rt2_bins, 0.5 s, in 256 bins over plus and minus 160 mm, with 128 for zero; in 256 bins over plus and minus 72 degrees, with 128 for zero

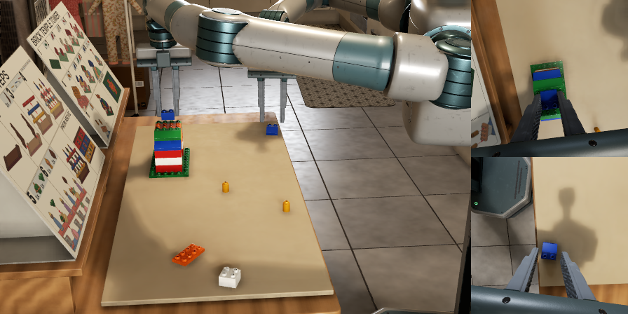R 456 -269 60, 0 0 -100, 100 3 0, 43. L 694 -55 149, 0 0 -100, -98 -20 0, 30. Base. Camera 289 1445 711, 14 -90 -41, -99 -15 -2

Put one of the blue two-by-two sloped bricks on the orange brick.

0 128 128 128 128 128 128 169 129 128 121 128 128 127 224 128 128 128
